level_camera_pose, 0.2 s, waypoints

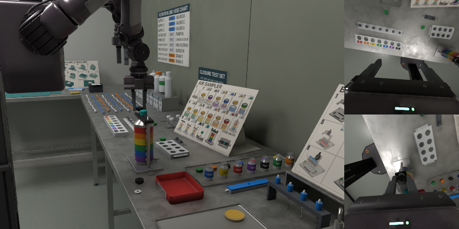R -124 242 1150, 0 100 0, 99 0 14, 26. L -232 88 1462, 0 100 0, 43 0 -90, 110. Base. Camera 454, 0 23 97, 100 -1 0
R469560538500600500599500514026 L442522615500600500543500410110 B500500500

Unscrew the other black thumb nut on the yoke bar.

R469560537500600500582500557017 L442522616500600500543500410110
